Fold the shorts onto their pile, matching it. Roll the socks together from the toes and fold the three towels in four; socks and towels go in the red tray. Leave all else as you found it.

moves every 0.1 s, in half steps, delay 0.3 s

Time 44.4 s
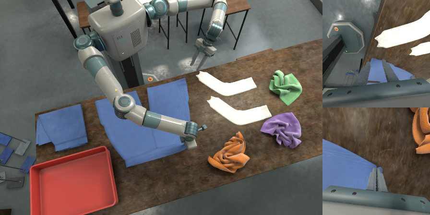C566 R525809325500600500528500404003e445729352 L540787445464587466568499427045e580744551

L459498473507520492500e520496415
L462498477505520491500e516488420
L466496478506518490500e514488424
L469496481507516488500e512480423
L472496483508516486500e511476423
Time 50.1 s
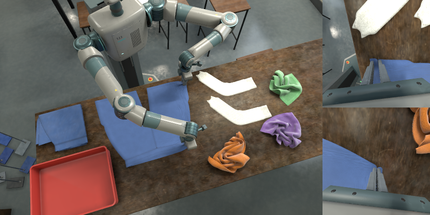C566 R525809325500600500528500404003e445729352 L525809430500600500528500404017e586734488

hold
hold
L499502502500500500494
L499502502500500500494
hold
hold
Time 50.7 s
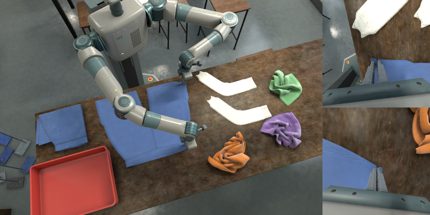C566 R525809325500600500528500404003e445729352 L525809430500600500528500404011e586734488

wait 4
R496490500501502498500 L500486504501500498500
R495476502 L500466506501500496500
R493464502501500496500 L498450506
R493460502 L492440503501500496500
R489458500500500496500 L489438502501500496500
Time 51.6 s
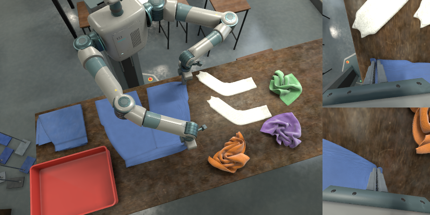C566 R525809325500600500528500404003e444729352 L525808430500600500528500404006e586734489

R490458498 L485438499502500494490
R488460498500500496500 L484440498e490458470
R488462498 L482440497501500496500e492454476
R484462496501500496500 L480440497501500496500
R484462496501500496500 L478444496
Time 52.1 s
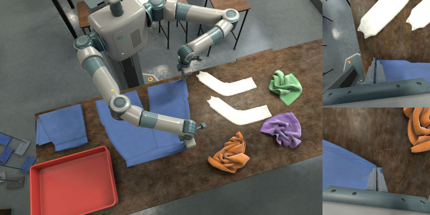C566 R524801326503600501528500404003e440724350 L524796430503600500528499404004e585727486

R488472498 L484460498
hold
hold
hold
hold
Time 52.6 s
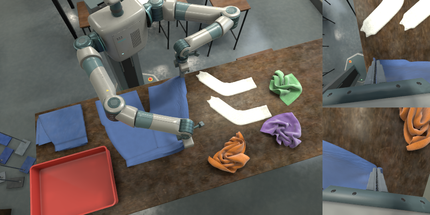C566 R521794325505600502528500404003e436720347 L520784429505600501528499404004e583717480

hold
hold
hold
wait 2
R485488499499500497500 L484478492501500498500
R474478496500500496500 L467456485501500496500
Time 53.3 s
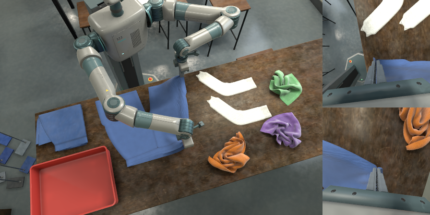C566 R521793325505600502528500404003e436720347 L520784429505600501528499404004e583717480

R466466493 L454438480502500494500
R464462495502500494500 L451432483502500494500
R465460495 L450432485502500494500
R467460496502500494500 L449434487e461442446
R465460495 L446438485501500496500
R464462495501500496500 L442438484501500496500
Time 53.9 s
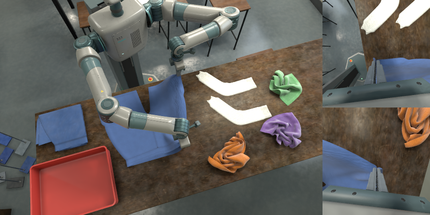C566 R518790324507600502528500404003e429717344 L515776426507600502528499404004e579709471

R462466494501500496500 L438442483501500496500
R461466491502500494500 L434444481501500496500
R459468490502500494500 L432450482501500496500
R457470490 L430452482502500494500
R456474492501500496500 L428456481
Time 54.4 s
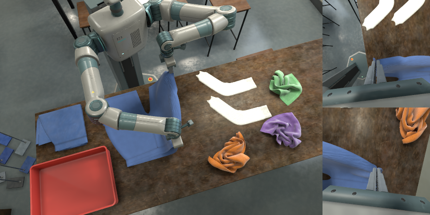C566 R509781322511599503528500404003e418713341 L501760422511599503528500404004e569696458

R456474492501500496500 L425458482501500496500
R454476491502500494500 L424464481501500496500e429460451
R452478490 L422468481501500496500
R452480490501500496500 L420472480500500496500
R452482490501500496500 L420474480500500496500
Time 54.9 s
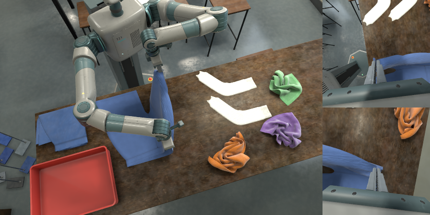C566 R500775319515599504528500404003e407711338 L486750417515599504527500404004e554685445

R452486490501500496500 L420478480500500496500
R450490489501500496500e448498497 L420482480501498496500
R450492489501500496500 L417488481501500496500
R454492491501500496500 L422492481
R470494495 L447494488499500497500
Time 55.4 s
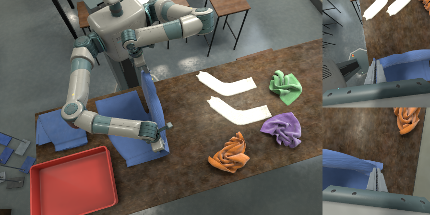C566 R489771316518598505528500404003e395711336 L468744412519598505527500404004e535677434

L475496497
hold
hold
hold
hold
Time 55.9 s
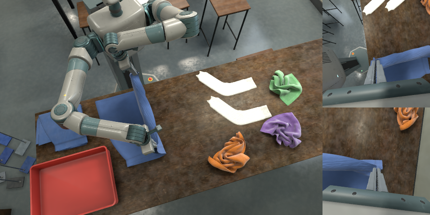C566 R480770314521598506528500404003e385710335 L453742407522597506528500404004e520674427

hold
hold
L500498506
R500498504
hold
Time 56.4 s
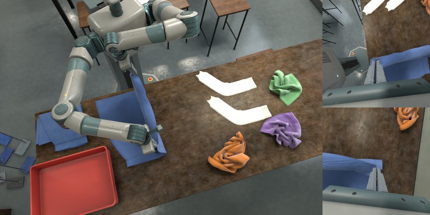C566 R480770314521598506528500404003e385710335 L453742408521598506528500404004e520674427

hold
hold
hold
hold
hold
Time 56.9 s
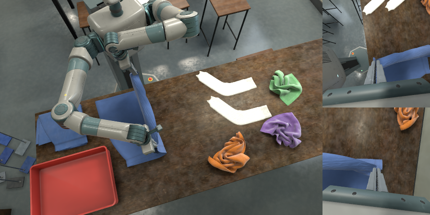C566 R480770314521598506528500404003e385710335 L453742408521598506528499404004e520674427

hold
hold
hold
hold
hold
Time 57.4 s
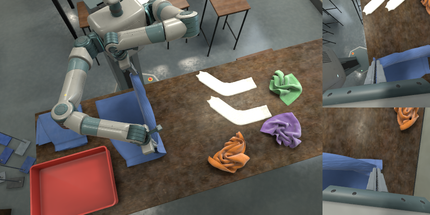C566 R480770314521598506528500404003e385710335 L453742408521598506528499404004e520674427

L502498505
R503496503 B500499500
R505496504 L504498506 B499498500
R507498505 L505498504 B499497500
R507498505 L507498505 B499497500
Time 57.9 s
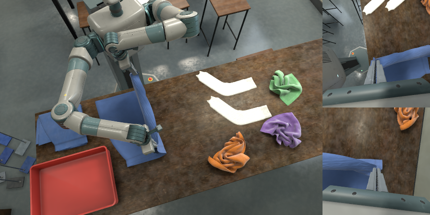C566 R480770314521598506528500404003e385710335 L453742408521598506528499404004e520674427

R509498505 L510498506 B499496500
R512498507 L514498508 B498495500
R514496508 L513498509 B498494501
R513496509 L513496509 B498493501
R515496510 L515498510 B498493500
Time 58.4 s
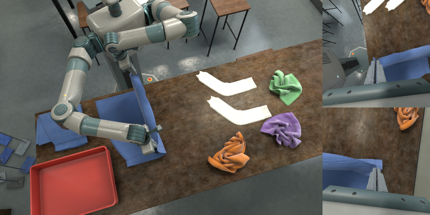C566 R480770314521598506528500404003e385710335 L453742408521598506528499404004e520674427

R518498509 L518498509 B498492500
R520498510 L520498510 B498491500
R522498511 L522498511 B497490500
R522498511 L524498511 B497490500
R524498511 L525498514 B497490501
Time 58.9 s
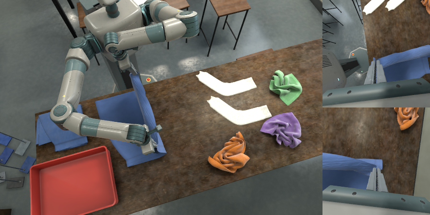C566 R480770314521598506528500404003e385710334 L453742408521598506528499404004e520675428

R525496512 L527496515 B496489501
R527498513 L529498513502500501500 B496488500
R527496513 L527498515 B496487500
R529498513 L527498513 B496487500
R532498512 L531498514e531502520 B496487501
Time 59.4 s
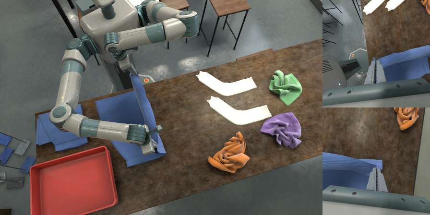C566 R480770314521598506528500404003e384710332 L453742408521598506528499404004e520675429

R533498515499502497500 L533498515 B496486501
R535496516 L535498516 B496485500
R533496515 L533498515 B496485500
R531496514500500500500 L533498515 B495485500
R535498516 L537498516 B495485501
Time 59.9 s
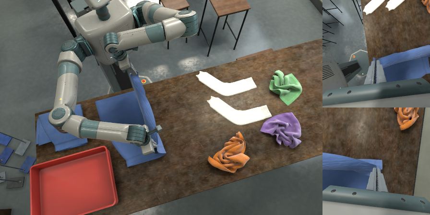C566 R480770314521598506528500404003e384710330 L453742408521598506528500404004e519676430

R537498516 L538498519 B495484501
R538498517 L538498519 B495484501
R537498514 L537498516 B495484500
R537496516 L537496516 B495484500
R537496514 L537496514 B495483500
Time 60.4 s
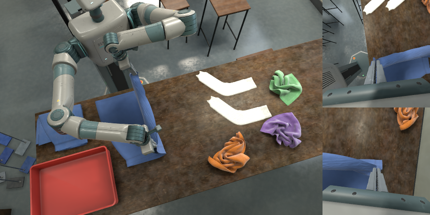C566 R480770314521598506528500404003e383710329 L453742408521598506528500404004e518677432

R537498516 L538498517 B495483501
R537498516 L537498516 B495483501
R537498516 L538498517 B495483501
R537496516 L538498517 B495483500
R537496516 L538498517 B495484500
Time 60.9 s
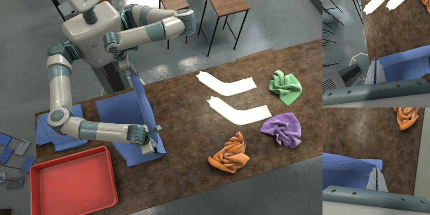C566 R480770314521598506528500404003e383710328 L453742408521598506528500404004e517679435

R537498514 L537498516500502500500e533510532 B495484500
R537498516 L537498516 B495484501
R535498516 L537498516 B495484501
R535498516498502499500 L535498516 B495484501
R535498516 L535498516 B495484500
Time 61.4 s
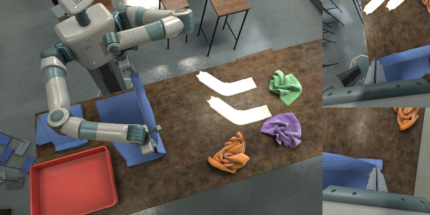C566 R480770314521598506528500404003e383710328 L453742408521598506528500404004e515681439

R534498513 L533498515 B496484500
R533498515 L533498515 B496485500
R532498512 L534498513 B496485501
R531498514 L532498512 B495486501
R529496513 L531498514 B496486501
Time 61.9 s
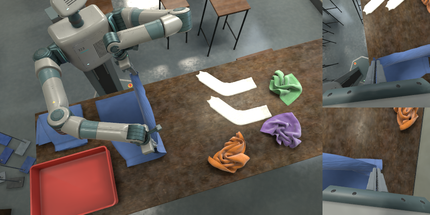C566 R480770314521598506528500404003e383710329 L453742408521598506528500404004e513684443

R529496513 L528498515 B496487500
R528498511 L527498513 B496487500
R525500512 L526498510 B496487500
R524498511 L525498512 B496488501
R522498511 L524498511e515508527 B497489501
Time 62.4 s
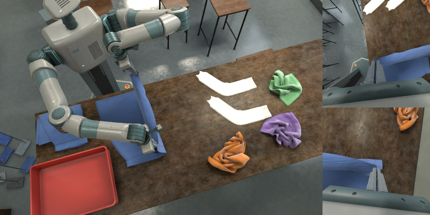C566 R480769314521598506528500404003e383710330 L453742408521598506528500404004e510686448

R522498511 L522498511 B497489500
R522498511 L522496511 B497490500
R519498507 L519498507 B497491500
R516496508 L516496508 B497492500
R514496508 L516498508 B498492500
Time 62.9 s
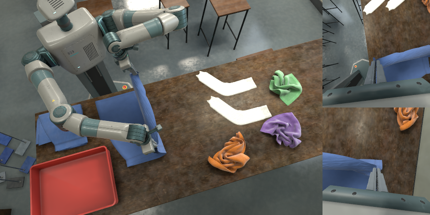C566 R481770314521598506528500404003e384711333 L453742408521598506528500404004e508688452

R512498507 L514498508 B498493500
R510498506 L512498507 B498493501
R509498505 L510498506 B498494501
R508496507 L507496505 B499495500
R507496505 L505498504 B499496500
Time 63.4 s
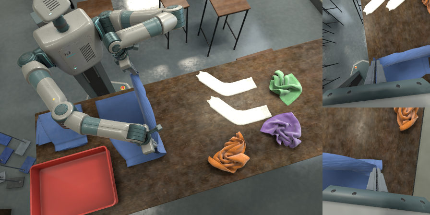C566 R481770314521598506528500404003e385711336 L453742408521598506528500404004e505690454

R505498504 L505498504 B499497500
L503498503 B499497500
R499498504 L501496503
R497498503 L499496502
hold
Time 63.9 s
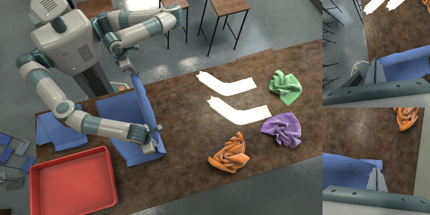C566 R481770314521598506528500404003e386712338 L453742408521598506528500404004e504691456

hold
hold
hold
hold
hold
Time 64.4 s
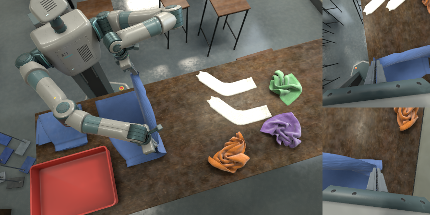C566 R481770314521598506528499404003e386712338 L454742408521598506528500404004e504691456

hold
hold
hold
hold
hold
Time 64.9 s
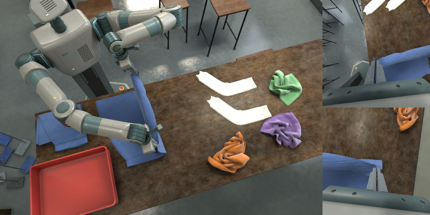C566 R481770314521598506528500404003e386712338 L454742408521598506528500404004e504691456

hold
hold
hold
hold
hold
hold
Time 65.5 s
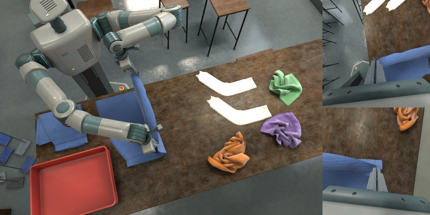C566 R481770314521598506528499404003e386712338 L454742408521598506528500404004e504691456

hold
R478498496501500498500 L467498491501500498500e482470480
R461498489 L436500482501500496500e459436461
R446500485502500494500 L413502475e438412448
R440502483 L408506473500500496500e432414448
R443504487504500495500 L412512477500500496500e435436441
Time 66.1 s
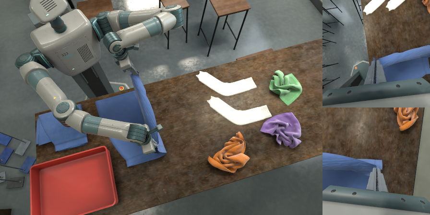C566 R481770314521598506528499404003e385712337 L453742408521598506528500404004e503690456

R450508489504500495500 L416516478501500496500e439462429
R455510489 L419522482501500496500
R453514488501500496500 L420526480
R453514488501500496500 L420528480501500496500
R451516488502500494500 L421532482
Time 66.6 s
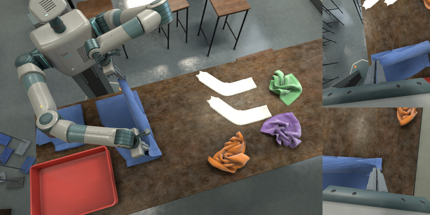C566 R469771311525597507528500404003e369712325 L434745402525596507528500404004e488672442

R455518489502500494500 L423536483501500496500
R458522488 L427540485501500496500e436506428
R461524489500500496500 L431544484501500496500e434510432
R463524490500500496500 L435548486501500496500
R463526490500500494500 L439550487
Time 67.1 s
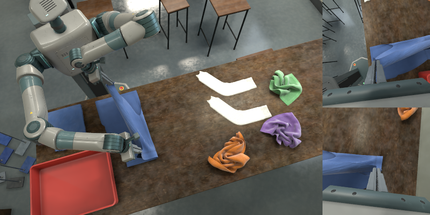C566 R459775307528596508528500404003e356715317 L417752397528595508528500404004e473671424

R465528491 L440554490499500497500
R469530492502502494500 L443556491499500497500
R471532491 L448560491501500496500e447548439
R473534492501502496500 L452562492501500496500e451554443
R478536491500500496500 L455566493501500496500
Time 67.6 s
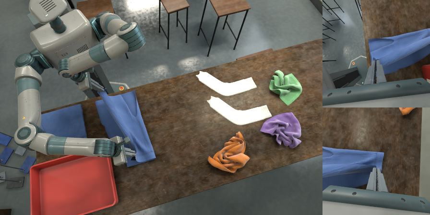C566 R450781305532594509528500404003e345719312 L402763393532594509528500404004e458673408

R479536492500500494500 L459568495501500496500
R483536494 L463568496
R485538494500502494500 L467570498501500498500
R489536496 L472566500501500498500
R493526497 L484546502
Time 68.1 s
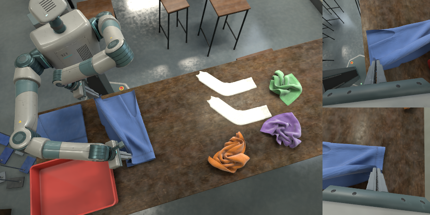C566 R444789303535593510528500404003e337725310 L391778390536593510528500404004e444683396

L492522503
hold
hold
L500496506502500501500
R503496499
